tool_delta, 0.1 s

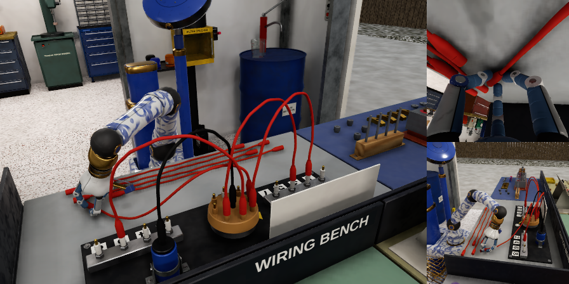R -382 576 757, -39 90 17, -52 -6 -85, 19, tips 0 -19 146, 12 10 144, -16 9 147. Base. Camera 592, -2 45 89, 100 4 0

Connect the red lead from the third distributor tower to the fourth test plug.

R502501506500500500501t500499501i506500503m505497500 B500500500
